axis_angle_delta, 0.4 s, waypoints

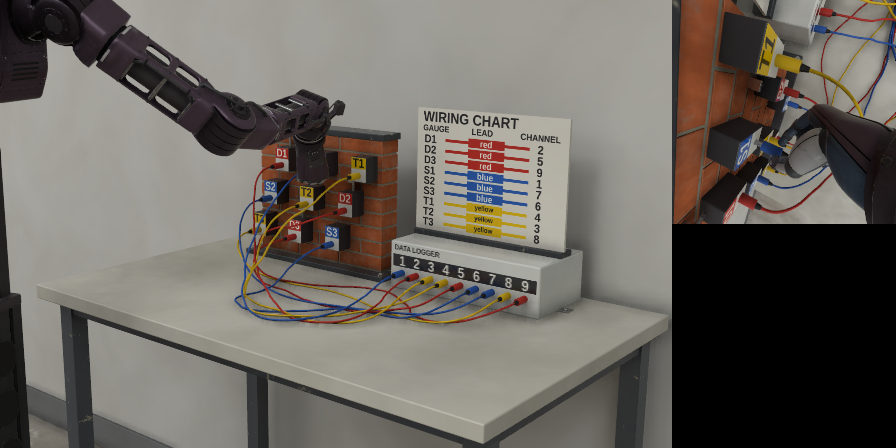R 582 -370 223, 73 58 -35, -11 -41 -91, 8, tips 13 25 104, 13 54 106, 6 37 56, -8 35 48, -18 34 44. Base. Camera -1294 -1157 561, 91 35 -22, 36 -93 0

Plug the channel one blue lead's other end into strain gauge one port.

position: -1.3 0.6 -0.2; rotation: 0.05 -0.09 -0.99 5.0; gripper: 0.9; thumb: 0.0 0.0 0.0; index: -0.1 0.1 0.0; middle: 0.0 0.0 0.5; ring: 0.0 -0.1 0.7; little: 0.1 -0.2 0.4
base: 0.0 0.0 0.0
